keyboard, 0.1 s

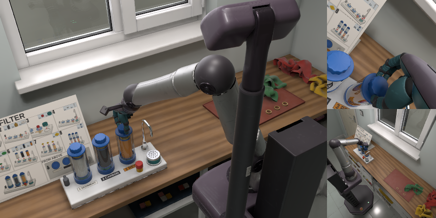R -188 862 1020, 0 100 0, -50 0 87, 35, tips 15 19 124, 23 69 125, 6 69 125, -9 40 58, -21 39 53. Base. Camera 1868, -2 61 79, 100 4 0

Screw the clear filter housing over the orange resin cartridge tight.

> e12 x15 little 0 1 -2
